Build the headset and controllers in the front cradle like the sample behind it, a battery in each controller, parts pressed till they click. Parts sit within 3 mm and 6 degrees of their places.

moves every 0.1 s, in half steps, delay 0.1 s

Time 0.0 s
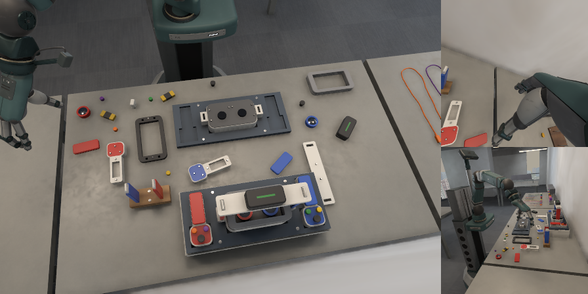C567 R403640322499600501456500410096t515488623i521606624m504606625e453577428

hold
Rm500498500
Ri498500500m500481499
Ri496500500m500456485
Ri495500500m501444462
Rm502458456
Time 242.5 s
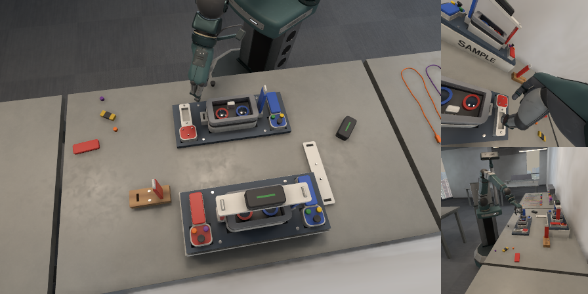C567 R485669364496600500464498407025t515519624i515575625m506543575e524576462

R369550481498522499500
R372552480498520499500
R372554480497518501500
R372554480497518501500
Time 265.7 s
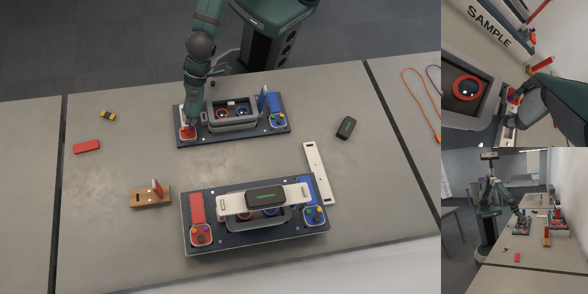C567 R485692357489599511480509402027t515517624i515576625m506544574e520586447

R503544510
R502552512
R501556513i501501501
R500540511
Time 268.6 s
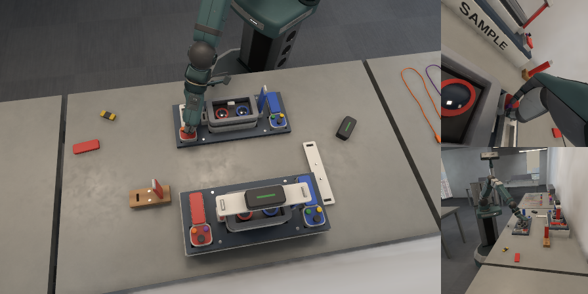C567 R483696350485599500481497402004t515533625i516560626m506544575e519589443

Ri501494500
Rt500506499i500497499m500500499
Rt501510498i501494497m500500497
Rt501514497i502491496
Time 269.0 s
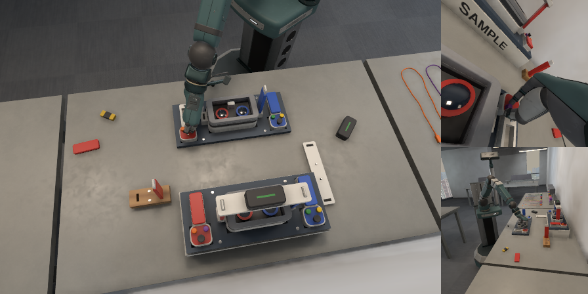C567 R483696350485599500481497402003t515533624i516558626m506544574e519589443

R500498500i502490496m500500497
R500494500m500500497
Rm500500497
Rm500500497
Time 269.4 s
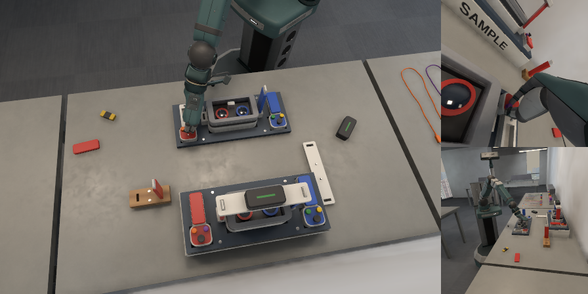C567 R483695350485599500481497402001t515534625i516558625m506544570e519589443

hold
Rm500500497
Rt501508497i501492497m500500498
R500502500t500503499i500497499m500500501
R500506500t500499500i500501500
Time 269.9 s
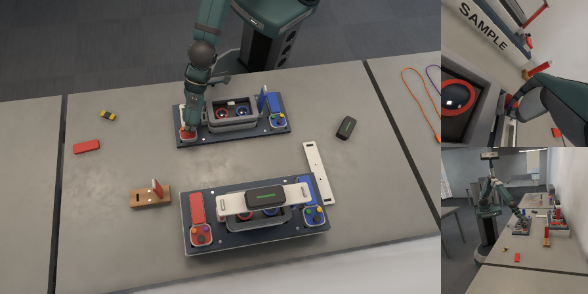C567 R483695350485599500481497402002t515534625i516558625m506544567e519589443

Rt500497500i500503500
R500498500t500495500i500505500
R500480500t500488500i499513500m500500502
R501460507t500491500i499510500m500499503
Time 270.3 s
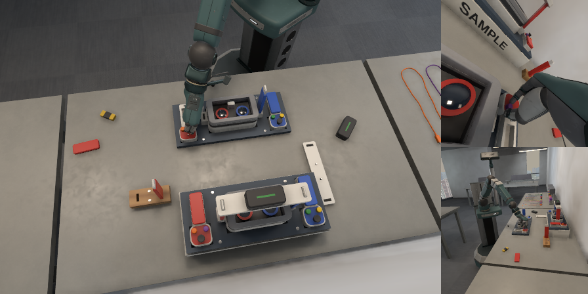C567 R483694350485599500481497402011t515528625i516564625m506544569e519589444

R509452530t500495500m500499504
R520454558
R527460582m500500502
R533468600m500501502
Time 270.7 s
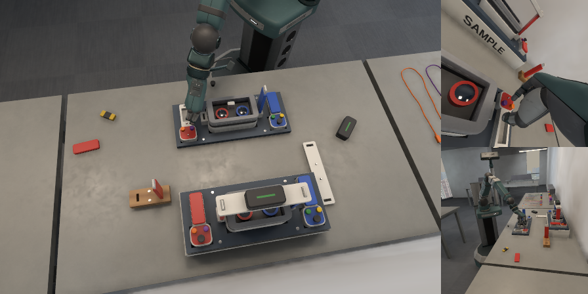C567 R487685360484599499481496402019t515523625i515571625m506543573e523580455

R538480608503502499500
R538490613m500500501
R536508612503502499500
R534526607
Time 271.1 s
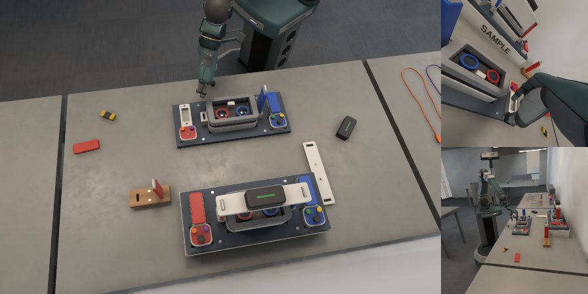C567 R495683384484599500480497402019t515523625i515571625m506543574e530572473

R528544589
R520556567503502499500
R511556541
R506548522
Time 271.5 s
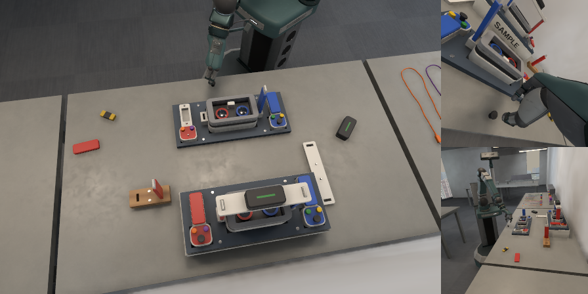C567 R500694399485599501479498402019t515523625i515571625m506543574e531571475

R503528510500500500500
R501510503
hold
hold
hold
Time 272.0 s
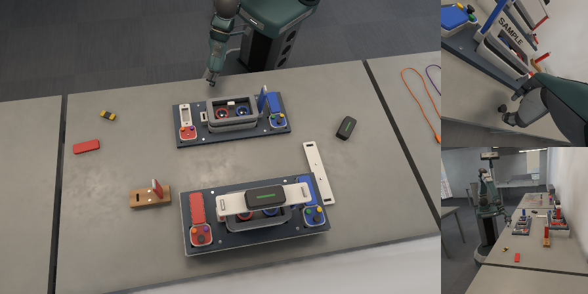C567 R500697399485599501479497402019t515523625i515571625m506543574e530572473

R500514500
R498526499
R498528499
R500522500
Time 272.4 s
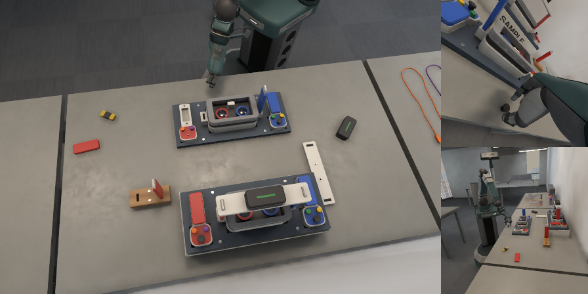C567 R500701399485599501478498402019t515523625i515571625m506543574e528573469

R502514501
hold
hold
hold
Rt501506500i500495500
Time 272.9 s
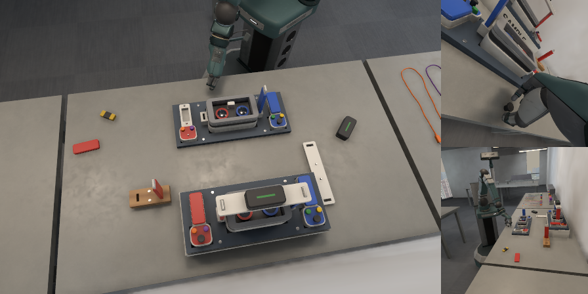C567 R500702399485599501479497402019t515523625i515571625m506543574e528574467

R500502500
Rt500506500i500495500
Rt500505500i500495500
Rt500505500i500495500
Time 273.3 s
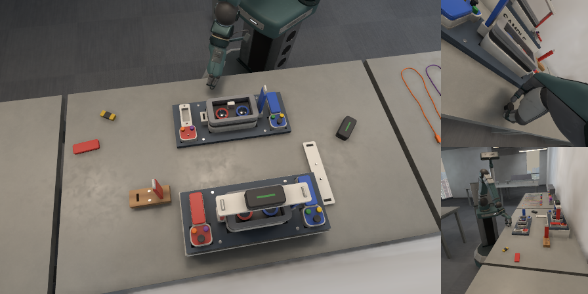C567 R500703399485599501479497402008t515530625i515564626m506543574e528574467

Rt500505500i500495500
Rt500506500i501495500
Rt500504499i500496499
Rt501507497i501493497m500500498
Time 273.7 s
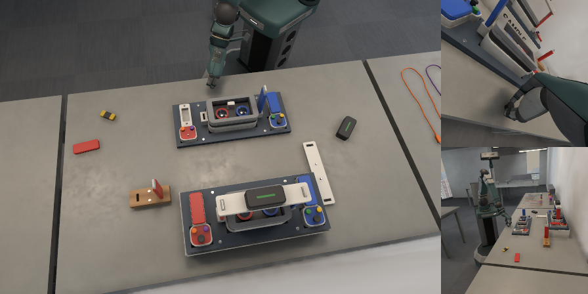C567 R500703399485599501479497402005t515533625i516563626m506543574e528574467

Rt501511496i501489496m500500497
R500498500t501510497i502490497m500500497
R507488499500498500500m500500497
R519474495500494500500m500500497
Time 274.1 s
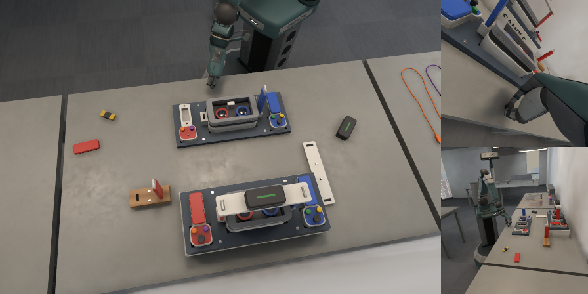C567 R501701399485599501480498402004t515533624i516561625m507544570e528573468

R539458488500488500500i501492498m500500497
R559450483500484500500t500506498i500495498m500500497
R573446480500480500500t500504499i500496499m500500497
R580448479500478500500t500505499m500501498
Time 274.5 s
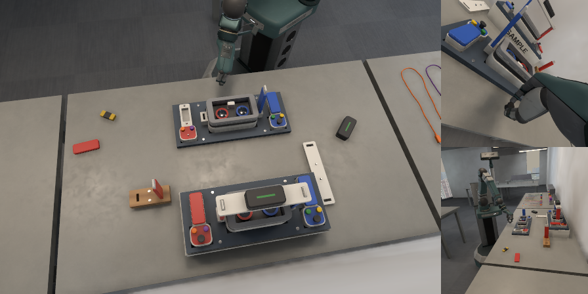C567 R513691395484599499492497400005t515533624i515562625m507544567e534570477

R570458481500480500500i501495499
R556474484501486498500t501507498i501494498
R534490490501492498500i501493498m500500499
Rt501507498
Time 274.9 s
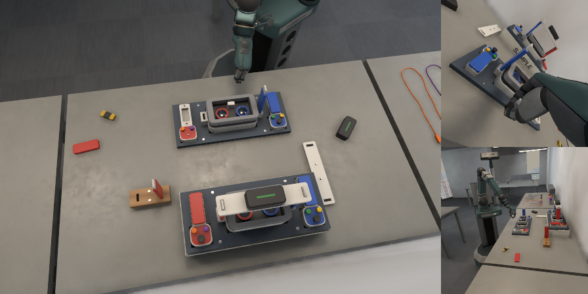C567 R522686393485599498501498400005t515533624i516562625m507545566e537569481

Rm500500498
hold
B501500499
B506500493
B517500482
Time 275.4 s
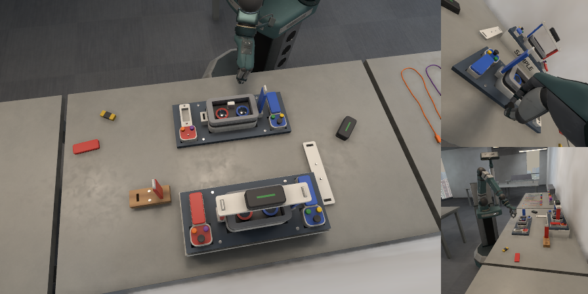C567 R522686393485599498501498400005t515533624i516562625m507545564e537569481

R498500499 B531499468
R496500498 B543498455
R496500498 B553497445
B559497440
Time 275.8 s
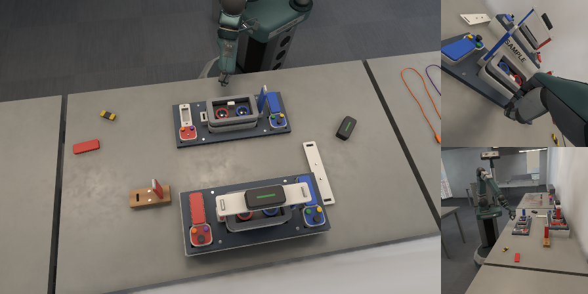C567 R495686387485599500488498401005t515533624i516562625m507545564e520569473

B564496435
R497500501 B566496432
B565496433
R499500502 B561496437
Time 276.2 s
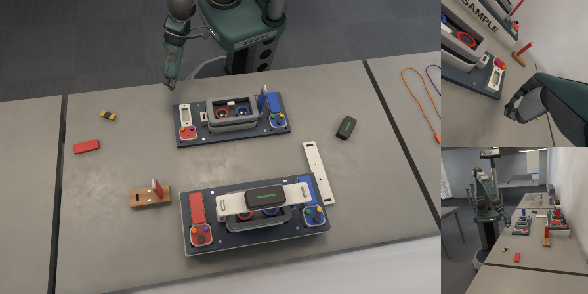C567 R455686385485599502471498404005t515533624i516562625m507545564e492569465

B555497443
B547498453
B537498464
R504498502 B525499474
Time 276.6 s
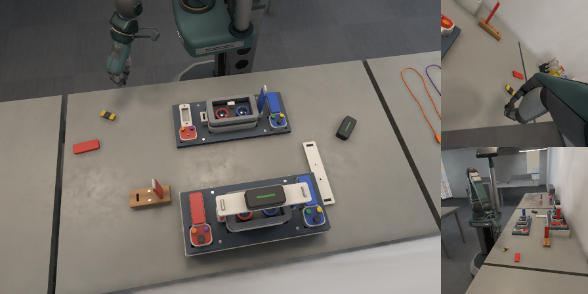C567 R416686390486599505455498411005t515533624i516562625m507545564e470569462

B512499489
R504498500
hold
hold
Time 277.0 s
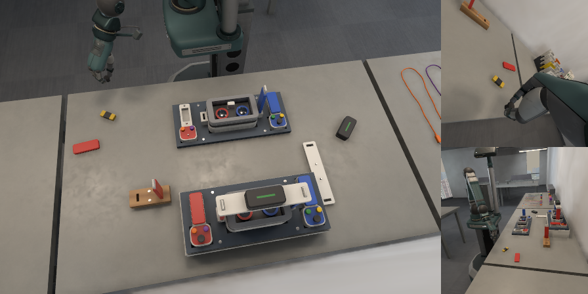C567 R413686390486599505454498411005t515533624i516562625m507545564e467569462

hold
hold
R509490495500498500500 B500500500
R521482485500492500500
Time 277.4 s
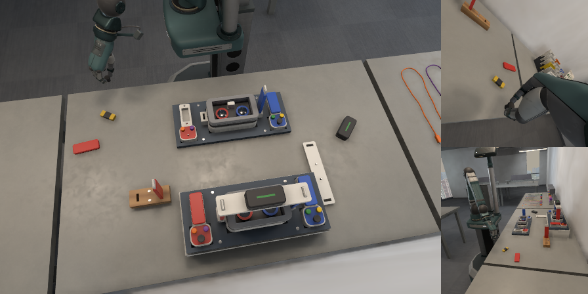C567 R412686390486599505454498411005t515533624i516562625m507545564e467569462

R544482471500486500500
R568488456500478500500
R589494441500472500500
R603498432500466500500t502508498i501492498
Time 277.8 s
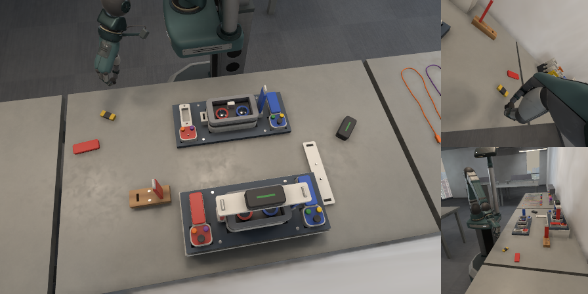C567 R425682382485599503468498405005t515533624i516562625m507545564e470569463

R612502427501466498500m500500499
R616506427501466498500t501508498
R617508425501466498500
R617510425500466500500
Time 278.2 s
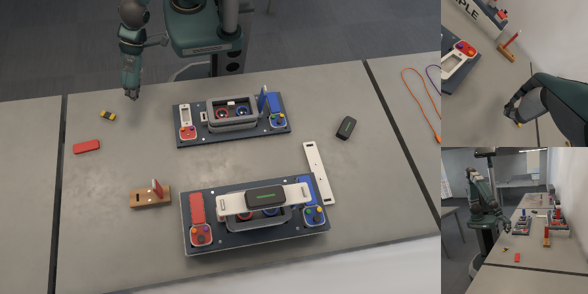C567 R447683367484599500492499400005t516533624i516562625m507545563e471570457

R619514425498468499500
R618516427499472497500
R610518432501476498500
R598520441501478498500
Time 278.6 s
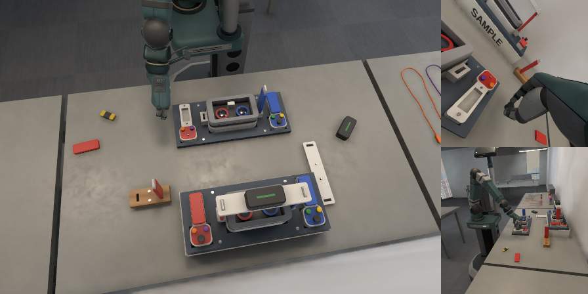C567 R467686353485599497511499401005t516533624i516562625m507545563e474573445

R576522456498484499500
R553522470498488499500
R530514484
Rt500505499i501494499
